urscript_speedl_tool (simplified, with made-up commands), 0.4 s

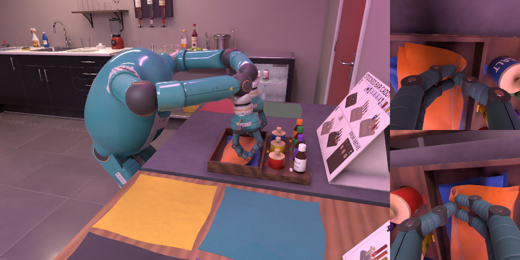R 167 433 822, 15 99 -5, -94 16 32, 0, tips 0 -6 143, 12 8 145, -12 7 144. L 224 433 1002, 15 99 -5, 94 -16 -31, 0, tips 0 6 143, 12 -7 145, -12 -7 146. Base. Camera 485, -1 38 92, 100 2 0

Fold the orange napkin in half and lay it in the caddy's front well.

right: speedl(in_tool([0.009, -0.015, 0.029, 0.04, 0.00, 0.00]), a=5)
right: rq_move(255)
right: set_thumb([0.000, 0.000, 0.000])
right: set_index([0.000, 0.000, 0.000])
right: set_middle([0.000, 0.000, 0.000])
left: speedl(in_tool([-0.010, 0.015, 0.028, -0.03, 0.01, 0.00]), a=5)
left: rq_move(255)
left: set_thumb([0.000, 0.000, 0.000])
left: set_index([0.000, 0.000, 0.000])
left: set_middle([0.000, 0.000, 0.000])
set_base([0.000, 0.000, 0.000])
